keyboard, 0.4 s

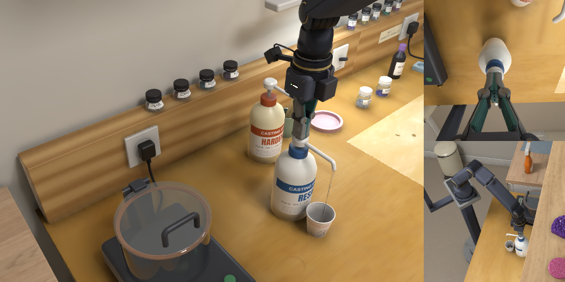R 163 451 604, 0 100 0, 79 0 62, 0. Camera 665, -1 62 79, 100 1 0

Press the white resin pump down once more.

> f6
